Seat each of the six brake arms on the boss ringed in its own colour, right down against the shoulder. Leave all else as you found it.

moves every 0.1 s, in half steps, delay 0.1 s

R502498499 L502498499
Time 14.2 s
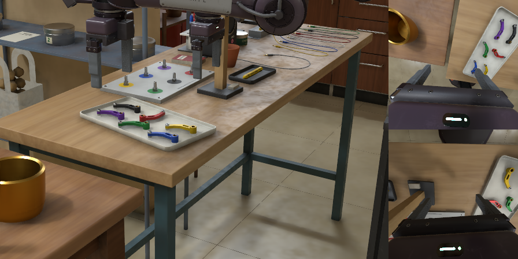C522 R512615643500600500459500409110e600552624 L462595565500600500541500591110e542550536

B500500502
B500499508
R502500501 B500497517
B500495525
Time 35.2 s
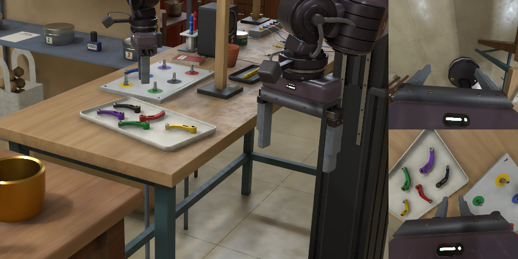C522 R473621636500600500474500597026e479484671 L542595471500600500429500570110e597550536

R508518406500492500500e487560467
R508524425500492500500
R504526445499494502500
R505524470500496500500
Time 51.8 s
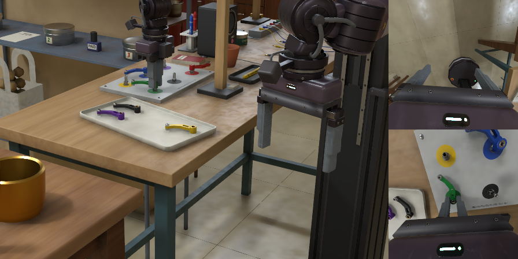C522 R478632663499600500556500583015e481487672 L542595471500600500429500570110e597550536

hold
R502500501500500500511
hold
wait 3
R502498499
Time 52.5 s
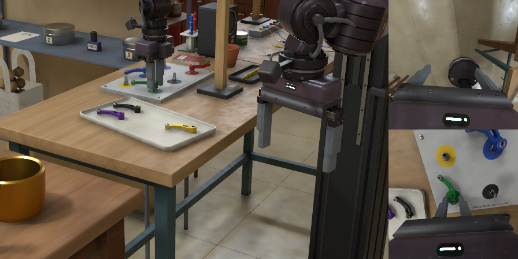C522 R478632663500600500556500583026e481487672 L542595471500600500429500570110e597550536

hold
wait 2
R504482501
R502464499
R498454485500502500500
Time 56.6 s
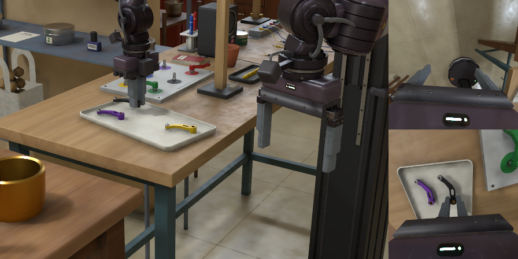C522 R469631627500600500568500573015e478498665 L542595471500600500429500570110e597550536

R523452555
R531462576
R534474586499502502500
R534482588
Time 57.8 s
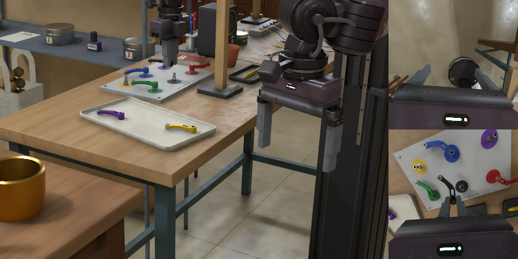C522 R489621679500600500570500572015e481476674 L542595471500600500429500570110e597550536

R514516529
R509514513502502501500
R503508503
hold
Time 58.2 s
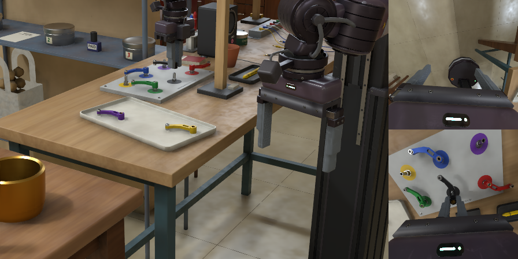C522 R491624684500600500570500571015e482480674 L542595471500600500429500570110e597550536

R502498501
hold
R502500501
R502508501
R502518501
R502516501
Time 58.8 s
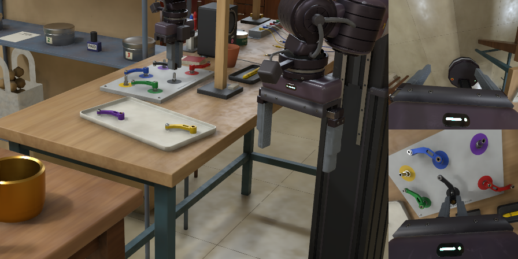C522 R491625684500600500570500571015e482481674 L542595471500600500429500570110e597550536

R502508499
hold
R502500501
hold
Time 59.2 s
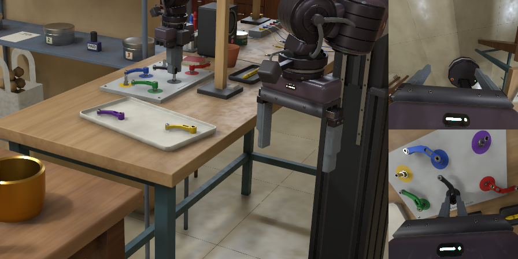C522 R490628684500600500570500571015e482484674 L542595471500600500429500570110e597550536

hold
R502504501
R502510501
R502512501
R502512501
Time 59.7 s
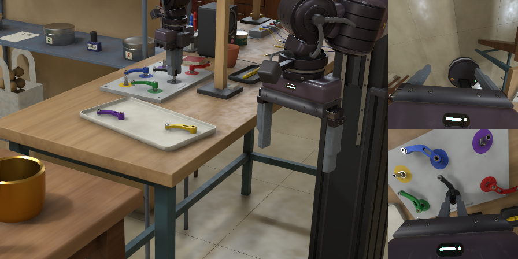C522 R490630684500600500570500571015e482485674 L542595471500600500429500570110e597550536

R502510501
R502508501
hold
hold
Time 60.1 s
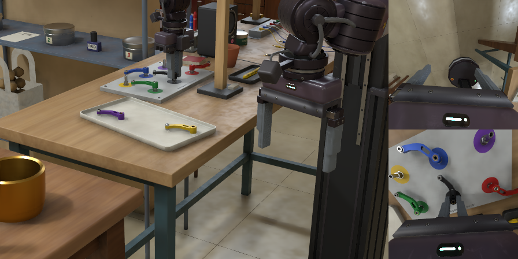C522 R490632684500600500570500571015e482488674 L542595471500600500429500570110e597550536

hold
R502500501500500500511
hold
R502498501
hold
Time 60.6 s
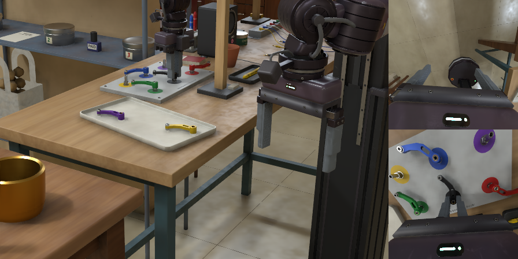C522 R490632684500600500570500571015e482488674 L542595471500600500429500570110e597550536

hold
hold
hold
hold
R502482501
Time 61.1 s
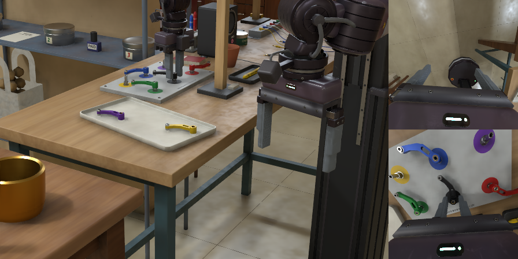C522 R490632684500600500570500571026e482487674 L542595471500600500429500570110e597550536

R501464496
R492458479500498500500
R479462458
R470472434500496500500
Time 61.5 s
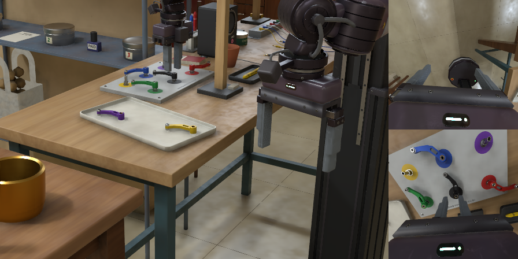C522 R489624681500600501570500572026e482481674 L542595471500600500429500570110e597550536

R465480416
R467486408500496500500
R472490406500496500500
R482492402500496500500
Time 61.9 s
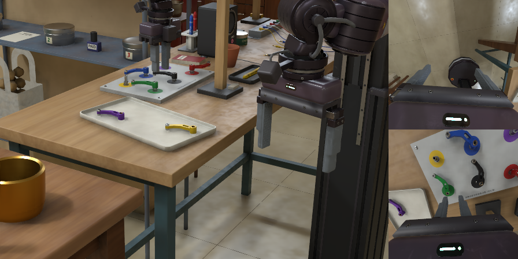C522 R481621663500600501568500574026e481476673 L542595471500600500429500570110e597550536

R489494400498496499500
R499496399498496499500
R508498400500496500500
R518500401500496500500
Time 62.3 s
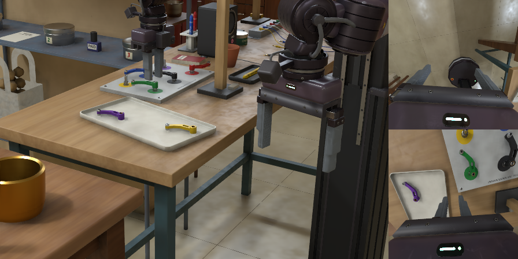C522 R478620640500600500565500576026e480480672 L542595471500600500429500570110e597550536

R527502404500496500500
R537506407500496500500
R546506410500496500500e490560470
R553508414499496502500
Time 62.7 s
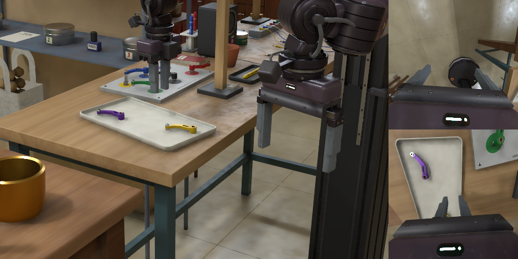C522 R484621619500600500563500578026e479491669 L542595471500600500429500570110e597550536

R558512419499496502500
R562516427500496500500
R559518436500496500500
R551520451500496500500
